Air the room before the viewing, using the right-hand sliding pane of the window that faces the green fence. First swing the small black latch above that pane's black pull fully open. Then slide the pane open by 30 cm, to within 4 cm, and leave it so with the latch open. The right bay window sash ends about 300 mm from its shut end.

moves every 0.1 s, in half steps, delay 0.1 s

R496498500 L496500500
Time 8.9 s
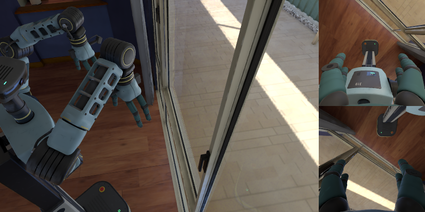C548 R470630361500600500430500571112t519434631i519566631m481566631r481434631e430611307 L421633419500600500570500429112t519566631i519434631m481434631r481566631e351607429

R496504500 L496504500
R496516500e500518500 L496516500e502518500
R496534500e500536500 L496534500e502536500
R496552500e500552498 L496552500e500550500
R496562500e502558496 L496564500e498554502
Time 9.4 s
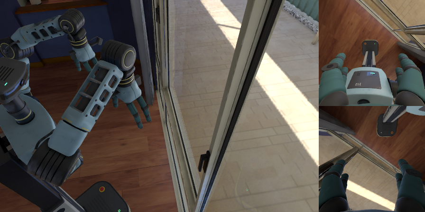C548 R470632361500600500430500571112t519434631i519566631m481566631r481434631e430614306 L421635419500600500571500429112t519566631i519434631m481434631r481566631e351609429

R496562500e502558496 L496564500e496554504
R496556500e500556498 L494558500e498554502
R494554500e500554500 L494554500e500554500
R494552500e500554502 L494552500e502556500
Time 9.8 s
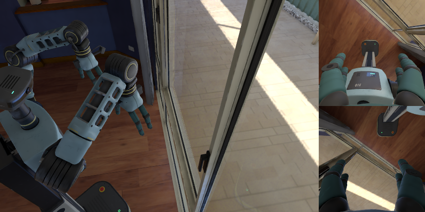C548 R470643361500600500430500571112t519434631i519566631m481566631r481434631e431625306 L421646419500600500571500429112t519566631i519434631m481434631r481566631e350620430

R496550500e500554502 L496550500e504556498
R496540500e500552508 L496540500e508558496
R496524500e500536508 L496526500e508542496
R496510500
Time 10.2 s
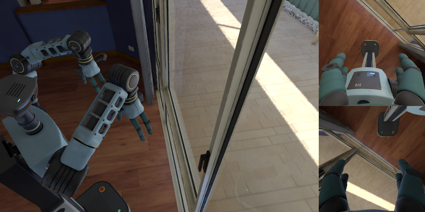C548 R470651361500600500430500571112t519434631i519566631m481566631r481434631e430632306 L421654419500600500571500429112t519566631i519434631m481434631r481566631e350626430

hold
hold
hold
hold
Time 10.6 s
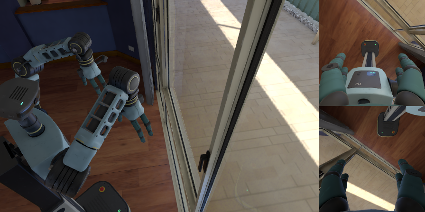C548 R470652361500600500430500571112t519434631i519566631m481566631r481434631e430634307 L421655419500600500571500429112t519566631i519434631m481434631r481566631e351629429

hold
R504504494502502494500t500511500i500490500m500490500r500510500
R514508488506506486500t500512500i500488500m500488500r500512500e509518472
R527514477511510476500t500511500i500489500m500489500r500511500e512534452
R539520469517514467500t500510499i500490499m500490499r500510499e510546438 L496498498
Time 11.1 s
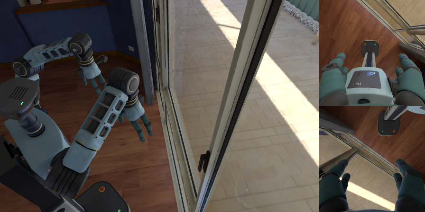C548 R471653360502600501430501572100t519443632i519559632m481559632r481441632e430635305 L421655419500600500571500429112t519566631i519434631m481434631r481566631e351629429

R547524462521516461500t500511500i500489500m500489500r500511500
R549526462521518459500t500511500i500489500m500489500r500511500
R549526462521518457500t500512500i500489500m500489500r500511500
R549526462519518457500t500512500i500489500m500489500r500511500
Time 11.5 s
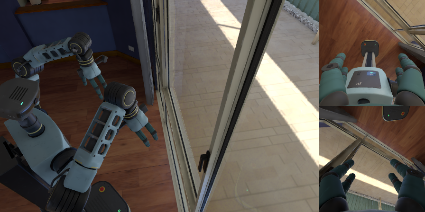C548 R479656355522597510437506578075t519455631i519547631m481547631r481453631e431643294 L421655418500600500571500429112t519566631i519434631m481434631r481566631e351629429

R549528462519518457500t500512500i500489500m500489500r500511500
R551528462521518459500t500512500i500489500m500489500r500511500
R551528462521518459500t500511500i500488500m500488500r500512500
R551528464521518459500t500506500i500488500m500488500r500512500
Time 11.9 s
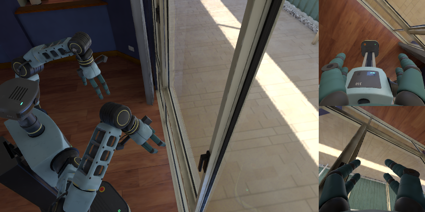C548 R488661349545587517448510585048t519470631i519534631m481534631r481466631e430654284 L421655419500600500571500429112t519566631i519434631m481434631r481566631e351630429

R549528464519518457500t500504500i500494500m500494500r500506500
R549528464519518457500i500498499m500498499r500502499
R549528464519518457500t500506499i500493498m500493498r500507498
R551528462519520459500t500501500i500498500m500498500r500502500
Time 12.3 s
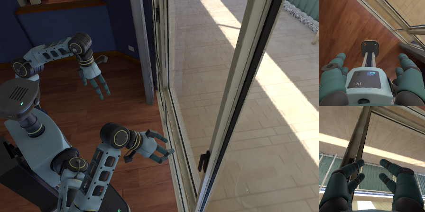C548 R498666343566572521459511591032t519477631i519525631m481525631r481475631e428666276 L421655418500600500571500429112t519566631i519434631m481434631r481566631e351630429

R551530462521520459500i500498500m500498500r500502500
R551530460521520459500
R551530460521518457500
R551530460521518459500
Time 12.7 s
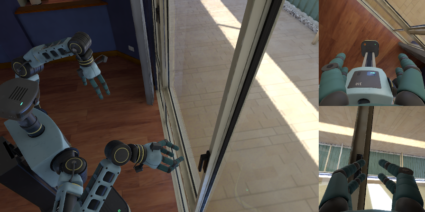C548 R507670337583552521471508595028t519478631i519522631m481522631r481478631e420674271 L421655419500600500571500429112t519566631i519434631m481434631r481566631e351630429

R547528462519518461500
R543526467517516465500e486538490
R533522473513512472500e498540494
R523516481509510480500e506540494
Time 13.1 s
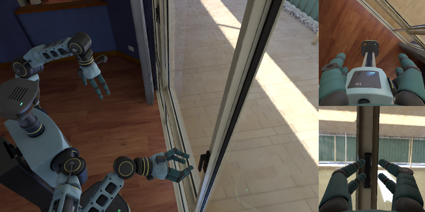C548 R516674331594530517482503598028t519478631i519522631m481522631r481478631e414679269 L421655418500600500571500429112t519566631i519434631m481434631r481566631e351630429

R512508488e508528498
Re504514498
hold
hold
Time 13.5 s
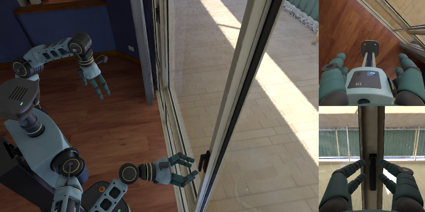C548 R520676329597521514486500599028t519478631i519522631m481522631r481478631e415684268 L421655418500600500571500429112t519566631i519434631m481434631r481566631e351629429

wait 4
R494496500
hold
hold
hold
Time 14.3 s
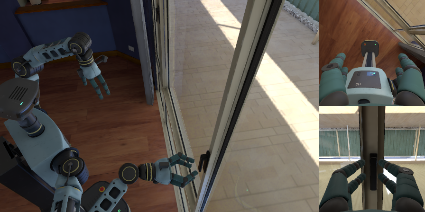C548 R519676329597521514486500599028t519478631i519522631m481522631r481478631e415684268 L421655419500600500571500429112t519566631i519434631m481434631r481566631e351629429

hold
R504498502502500494500
R514496506502500488500e516526497
R524496507503500480500e528540501
R532496509503500478500e538548503
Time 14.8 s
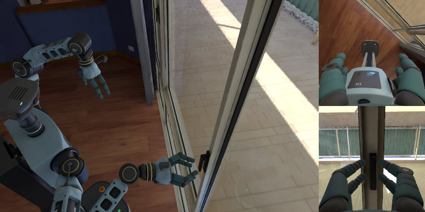C548 R521676329597518514486500599028t519478631i519522631m481522631r481478631e417687268 L421655419500600500571500429112t519566631i519434631m481434631r481566631e351629429

R534496509503500476500e536546507 Le502502500
R530496509503500480500e532540507
R522496507503500484500e526534507
R514498506502500488500e518526505
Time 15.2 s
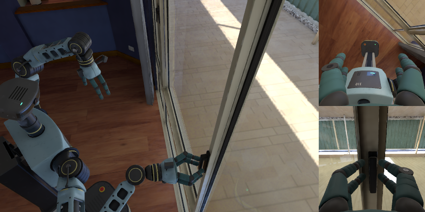C548 R526675330599506514486500599028t519478631i519522631m481522631r481478631e422692269 L421655418500600500571500429112t519566631i519434631m481434631r481566631e351629430

hold
hold
hold
hold
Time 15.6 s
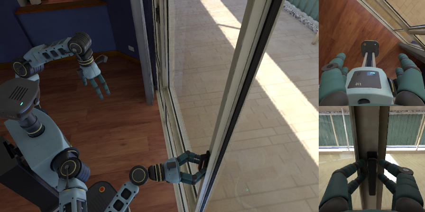C548 R528675331599501514486500599028t519478631i519522631m481522631r481478631e424696270 L421655419500600500571500429112t519566631i519434631m481434631r481566631e351629430

Rt500506500i500495500m500495500r500505500
Rt500505500r500504500
Rt500514495i500480493m500480493r500520493
Rt500525487i500463479m500463479r500537479
Rt500504501i500502501m500502501r500503501
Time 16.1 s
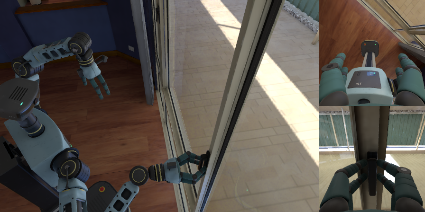C548 R529675331599501514486500599015t519485630i519516630m481516630r481484630e424696270 L421655419500600500571500429112t519566631i519434631m481434631r481566631e351629430

Rt500508497i500487495m500487495r500512495
Rt500519491i500471483m500471484r500528484
Rt500528481i500457467m500457467r500540468
Rt500527482m500459468r500539469
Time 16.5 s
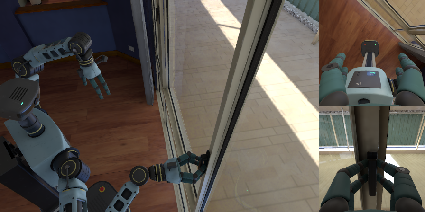C548 R529675331599501514486500599009t519488630i519514630m481514630r481488629e424696270 L421655419500600500571500429112t519566631i519434631m481434631r481566631e351629430

Rt500526483i500461469m500461469r500538470
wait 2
Re496488498
Re492470496
Re486450496
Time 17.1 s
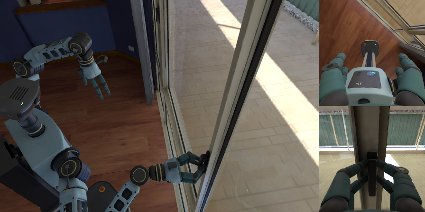C548 R529675331599501514486500599007t519489629i519512629m481512629r481489629e424695270 L421655419500600500571500429112t519566631i519434631m481434631r481566631e351629430

Re482436497
Re482434499
R492496498500500502500e482438501
R490496498500500506500
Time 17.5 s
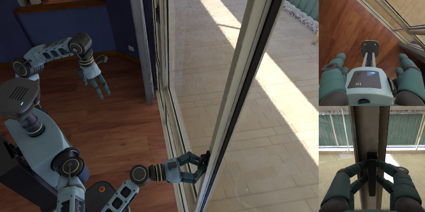C548 R529675331599501514486500599007t519489629i519512629m481512629r481489629e422687269 L421655419500600500571500429112t519566631i519434631m481434631r481566631e351629430

R486494496498500514500
R480492497497500524500
R474490495495500534500
R468488493495500542500t500521487i500466473
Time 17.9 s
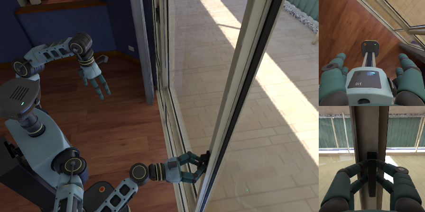C548 R529675331599509514486500599000t519494626i519506627m481512629r481489629e419677270 L422655419499600500571500429112t519566631i519434631m481434631r481566631e351629430

R462486493493500546500
R456482493494500548500
R452478492492500548500e497444520
R450474492494500548500e509452520
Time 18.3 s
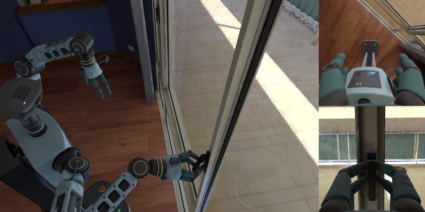C548 R527675331594531513486500599000t519495626i519506627m481512629r481489629e418670272 L422655419499600500571500429112t519566631i519434631m481434631r481566631e350629430

R452470494494500548500t500520488i500467474m500467474r500531476
R456466493494498548500t500519488i500468475m500468475r500530477
R458464493494498548500t500518489i500469476m500468476r500529478
R460462495494498548500i500469477m500469477r500528478
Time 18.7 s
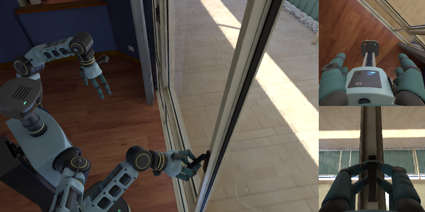C548 R523673330582557511487500599000t519496626i519506627m481506627r481496626e420663275 L422655419499600500570501429112t519566631i519434631m481434631r481566631e349629430

R462460495493498546500t500517490i500471478m500470478r500527479
R466460495494500546500t500516491i500472480m500471479r500526481
R468458495494500546500t500515492i500472481m500472480r500525482
R470456495494500546500i500473482m500473481
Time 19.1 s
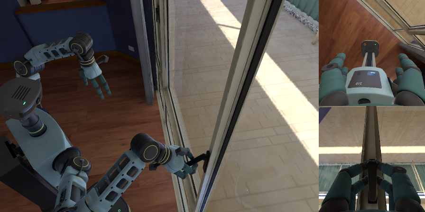C548 R519670330560579508486500599000t519495626i519506627m481506628r481496627e430656282 L422655419499600500571500429112t519566631i519434631m481434631r481566631e349629430

R472454495494498546500t500514492i500474482m500474482r500524483
R476456497495498540500i500474483r500523484
R480458497497498534500t500513493i500475484m500475484r500523485
R482462499499500524500i500476484m500476484r500522485
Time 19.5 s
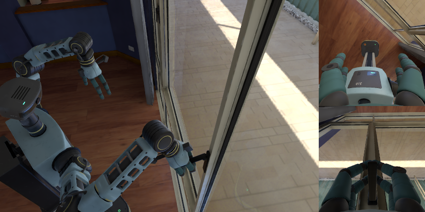C548 R516667329540592505486500599000t519495627i519506627m481506628r481496627e435650289 L422655419500600500571500429112t519566631i519434631m481434631r481566631e350629430

R484468499499500516500t500512493
R484472499i500477486m500477485r500521486
Rt500511494i500478486
Rm500478486r500520487
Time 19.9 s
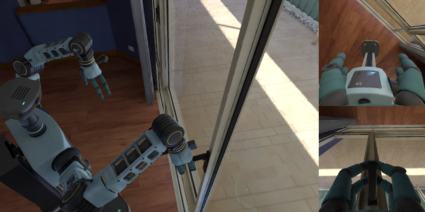C548 R515665329528596504486500599000t519495627i519506628m481506628r481495627e438646295 L422655418500600500571500429112t519566631i519434631m481434631r481566631e350629430

R486478498i500478487
hold
R490496500500500500500i500479487m500479486r500519487
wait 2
R490492500500500498500m500479487r500519488
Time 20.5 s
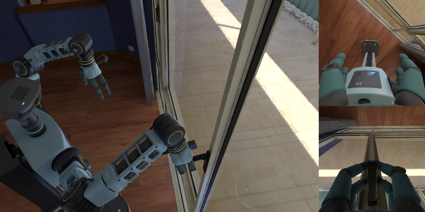C548 R515665329527596504486500599000t519495627i519506628m481506628r481495627e439646295 L421655418500600500571500429112t519566631i519434631m481434631r481566631e350629430

Rt500512494i500478486m500478486r500521487
R494498500500500500500
hold
Ri500478487
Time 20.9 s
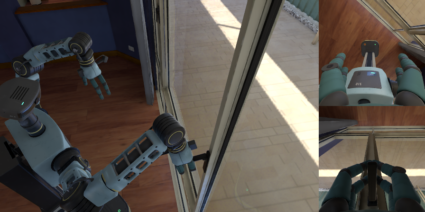C548 R515665329527596504486500599000t519495627i519506628m481506628r481495627e439646295 L421655418500600500571500429112t519566631i519434631m481434631r481566631e350629430

Rt500511494i500479487r500520488
R496498500i500480487m500479487r500519488
Rt500510494m500480487
Ri500481487r500518488
Rt500509494m500481487
Ri500482487r500517488
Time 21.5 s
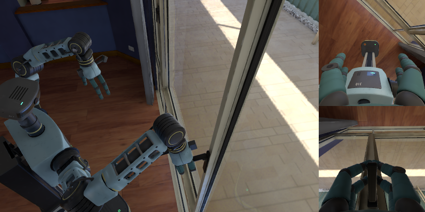C548 R515665329526596504486500599000t519494626i519505627m481506627r481495627e439646296 L421655419500600500571500429112t519566631i519434631m481434631r481566631e350629430

Rt500500499i500495496m500495495r500504496
Rt500491502i500509502m500508502r500491502
Rt500478504i500522504m500522504r500478504
Ri500522504m500521504r500478504
Ri500516503r500484503
Rt500496501i500507501m500507501
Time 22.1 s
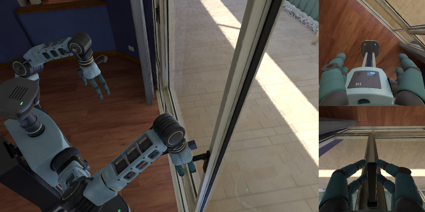C548 R515665329526596504486500599027t519477630i519520630m481521630r481480630e439646296 L421655419500600500571500429112t519566631i519434631m481434631r481566631e350629430

R494486498502500494500m500502501r500498501
R488460496504498486500i500499500
R482436495507496476500t500501500i500499500m500499500r500501500
R480426493509494466500m500498500
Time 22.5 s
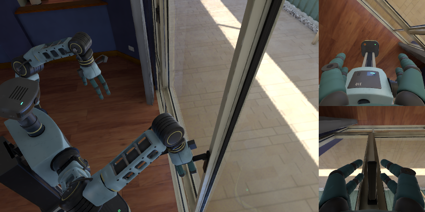C548 R515663329529596505486500599038t519473631i519527631m481527631r481473631e438646295 L421655419500600500571500429112t519566631i519434631m481434631r481566631e351629430

R484430491511492460500t500502500i500499500r500502500
R490438488513490456500
R494448486513490456500i500499500
R498454486513490456500
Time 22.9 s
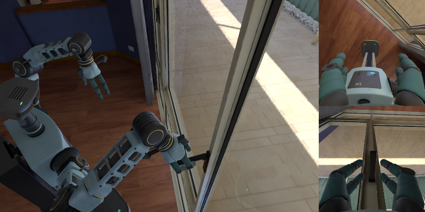C548 R513651328550586513481497598035t519475631i519526631m481526631r481475631e431649288 L421655419500600500571500429112t519566631i519434631m481434631r481566631e351629430

R498460488513492456500t500501500i500499500m500499500r500501500
R500464488513492456500
R500468488515492456500
R504470488515490456500
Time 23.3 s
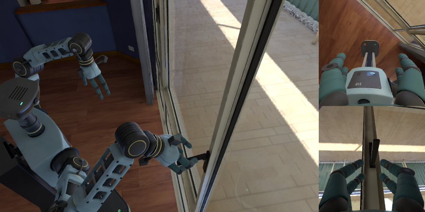C548 R514645326567572520476496597033t519476631i519525631m481525631r481475631e428654282 L421655418500600500571500429112t519566631i519434631m481434631r481566631e351629430

R506474488513490456500
R510478486513492456500
R512482488513492456500
R516486487513492456500
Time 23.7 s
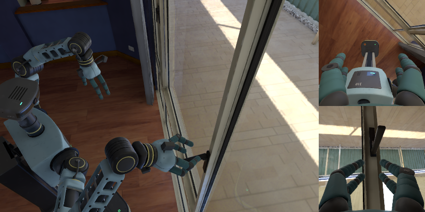C548 R516640324581551529469495595033t519476631i519525631m481525631r481475631e426665276 L421655418500600500571500429112t519566631i519434631m481434631r481566631e351629430

R520490489513490456500
R526494489513490456500
R536498491513492456500
R548504494513492458500
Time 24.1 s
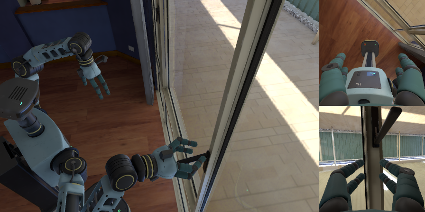C548 R521638322590524537462497593033t519476631i519525631m481525631r481475631e424678271 L421655419500600500571500429112t519566631i519434631m481434631r481566631e351629430

R552506498511494464500
R546506503507496476500
R532504509
R513500518502500494500
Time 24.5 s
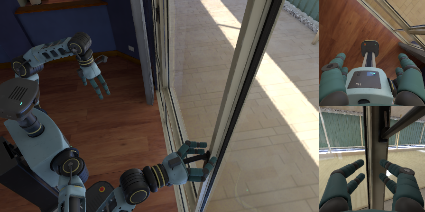C548 R528639321591505541459499591033t519476631i519525631m481525631r481475631e425683270 L421655418500600500571500429112t519566631i519434631m481434631r481566631e351629430

R499498532500498498500
R490498548500496498500
R484498569500494500500e524496509
R483498589500490500500
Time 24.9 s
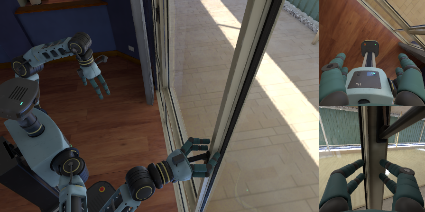C548 R530639326591503542458500591033t519476631i519525631m481525631r481475631e427682271 L421655419500600500571500429112t519566631i519434631m481434631r481566631e351629430

R480498613500486500500t500502500i500499500m500498500
R479498641500484500500t500515497i500487497m500486496r500520496
R478500663498482500500t500530492i500471488m500470487r500540487
R478500673498480500500t500542484i500458475m500458474r500556472
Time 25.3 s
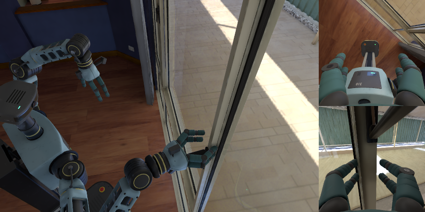C548 R527639335589503545455499589043t519463632i519522631m481522631r481463632e432681273 L421654415500600501570501429112t519566631i519434631m481434631r481566631e350629430

R476500671498478500500t500542482i500464475m500465475r500556468
R469498661500478500500t500531486i500482489m500483489r500544474
R468498639500482500500t500517494i500494499m500493499r500530485 L492500506
R472498623502482500500t500510498i500501502m500500503r500521492 L498500494
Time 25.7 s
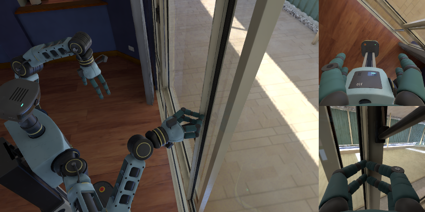C548 R525639362585503553447500585000t519485627i519496620m481496619r481484628e446682280 L421655420500600500571500429112t519566631i519434631m481434631r481566631e349629431

R474498619500482500500t500501501i500505503m500505504r500508498
R474498621500484500500t500496503i500508504m500507504r500501501 L496500498
R474498627500484500500t500494502i500514506m500511504r500497501e571528596 L494500508
R476498623500486500500i500513505m500512505
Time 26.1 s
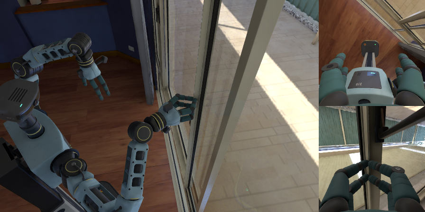C548 R522639378580503560440499580000t519486628i519501624m481500624r481485629e459687293 L421655417500600501570501429112t519566631i519434631m481434631r481566631e350629430

R484500613498488498500t500499501i500510504m500510504r500502500 L497502516
R489500594498490498500t500501500i500507502m500508503r500503499
R492500574m500506502r500503500
R496500554500494500500t500501500i500504501
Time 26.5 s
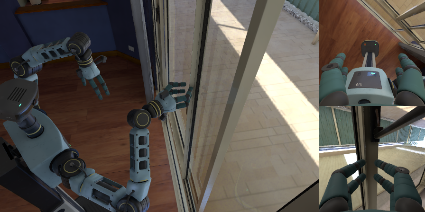C548 R518639395576503564436500576019t519479630i519515630m481513629r481478631e469690308 L420655418500600500571500429112t519566631i519434631m481434631r481566631e350629430

R497500536m500503501r500502500
hold
R501500518t500501501i500502501r500502500
Rm500501500
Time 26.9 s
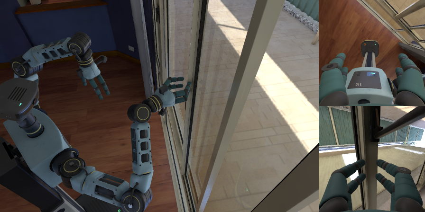C548 R517638399576503565435499576023t519478630i519517630m481516630r481477631e470691311 L421655418500600500571500429112t519566631i519434631m481434631r481566631e351629430

Rm500501500
Ri500501500r500502500
R500502514t500502500
R490502504t500501500r500501500
R474500489t500499500r500499500
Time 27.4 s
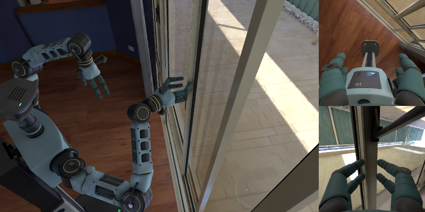C548 R517638399576503565435499576026t519477631i519519631m481517630r481476631e470691311 L421655418500600500571500429112t519566631i519434631m481434631r481566631e351629430

R449498470t500497500i500503500m500503500r500497500
R422492448t500496500i500505500m500505500r500496500
R408486437t500486499i500518500m500518500r500486499 L492498496
R410484437t500476500i500528500m500529501r500475500
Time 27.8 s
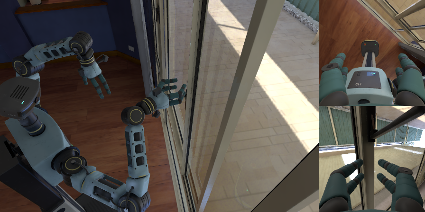C548 R509638396575503566434500575033t519473632i519522631m481521631r481473631e467690305 L421655419500600500571500429112t519566631i519434631m481434631r481566631e350629430

R426488450t500467500i500536500m500538501r500466500
R449492470i500533500m500534500r500471500
R470496487t499482499i500522499r500481499
hold
